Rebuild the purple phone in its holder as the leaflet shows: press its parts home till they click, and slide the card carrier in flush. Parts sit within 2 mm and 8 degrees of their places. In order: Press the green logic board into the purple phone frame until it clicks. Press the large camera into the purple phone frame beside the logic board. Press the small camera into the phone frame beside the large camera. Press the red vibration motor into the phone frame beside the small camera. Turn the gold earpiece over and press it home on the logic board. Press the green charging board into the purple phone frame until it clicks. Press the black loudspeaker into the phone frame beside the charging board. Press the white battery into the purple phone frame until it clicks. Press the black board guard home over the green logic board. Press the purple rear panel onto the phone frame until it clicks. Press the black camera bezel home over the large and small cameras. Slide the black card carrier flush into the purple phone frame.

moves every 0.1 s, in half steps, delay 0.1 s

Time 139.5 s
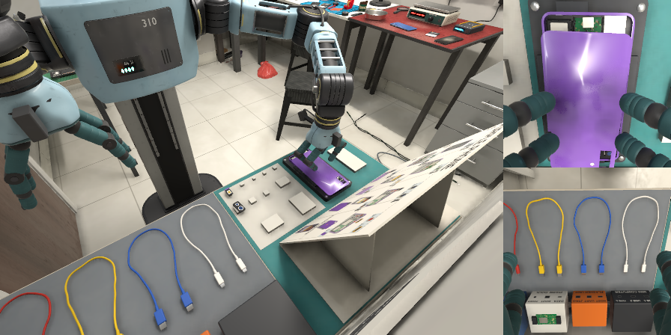C546 R434564307500600500583500556112t519434631i519566631m481566631r481434631e359522321 L540625369500600500583500556044t519530614i519470615m481470614r481530615e537559445

L500528502
L500520502
L498514502
L498510502
L498510502
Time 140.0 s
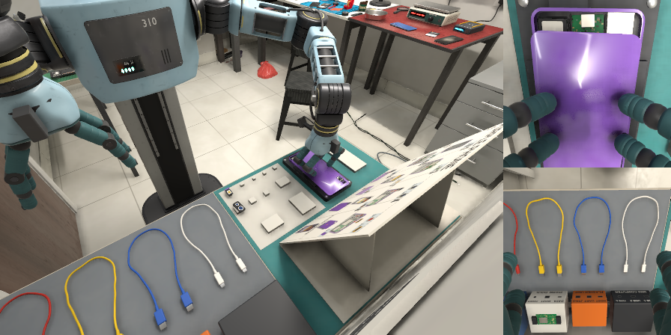C546 R434564307500600500583500556112t519434631i519566631m481566631r481434631e359522321 L540629369500600500583500556044t519530614i519470615m481470614r481530614e537561445

L498512502
L498520502
L500526502r500501501
L500530502i500499500
Lt500501501
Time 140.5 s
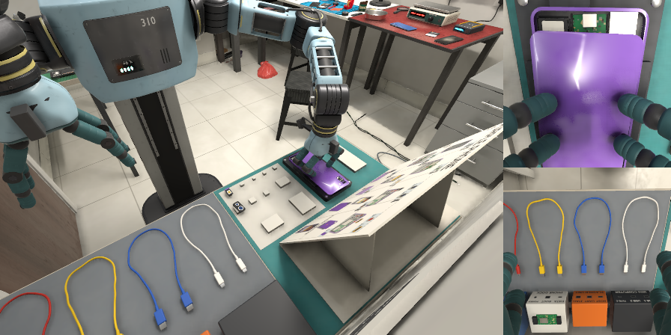C546 R433564307500600500583500556112t519434631i519566631m481566631r481434631e360522321 L540630369501600499583499556042t519529613i519471613m481471613r481529613e537561444

L501524504i500498501r500502502
L501514504t500502502
L501504504m500498502
L501492504i500497502r500503502
L501486504m500497503
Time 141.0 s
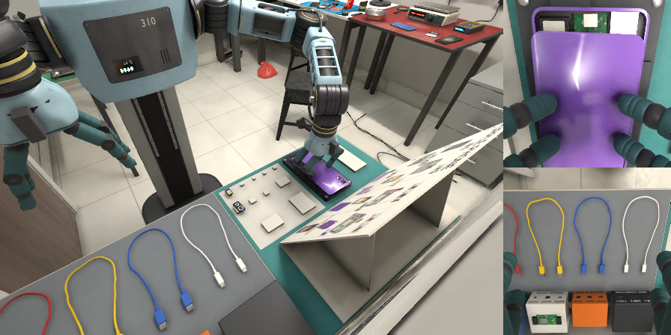C546 R434564307500600500583500556112t519434631i519566631m481566631r481434631e360522321 L540629369501600500583499556044t519530614i519470614m481471614r481529614e537561445

Lt500502501m500497502r500503502
Lt500500499i500500499m500499500r500501501
Li500501499m500501499r500499499
hold
hold
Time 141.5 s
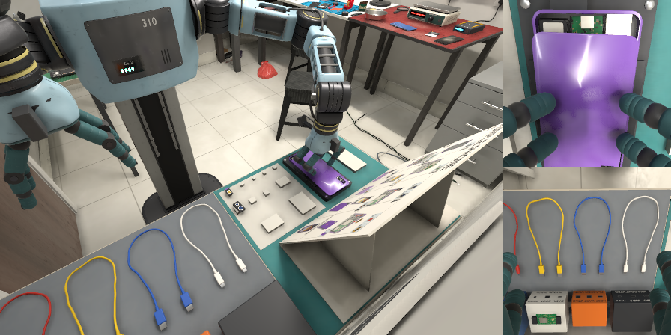C546 R434564307500600500583500556112t519434631i519566631m481566631r481434631e359522321 L540628369500600500583500556044t519530614i519470614m481469615r481531615e537560445

L501490496
L504480490
L507478485500504498500
L507480481503506494500t500507506i500491507m500492507r500508507
L506488487t500516516i500481517m500482517r500519517
